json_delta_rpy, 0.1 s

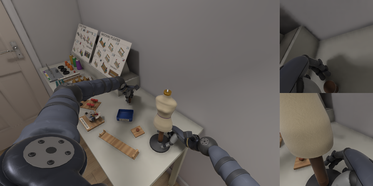R 482 279 839, -50 56 -66, 69 72 8, 66, tips 15 6 124, 24 87 125, 6 88 125, -10 40 66, -21 39 59. L 582 637 831, 0 0 -100, -88 -48 0, 42, tips 15 -19 125, 24 -75 125, 6 -75 125, -10 -40 66, -22 -39 60. Base. Head 45 37. Camera 112 62 1439, 56 56 -60, 71 -71 0

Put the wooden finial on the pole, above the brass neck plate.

{"left": {"position": {"x": 0.1, "y": 0.3, "z": -0.6}}}
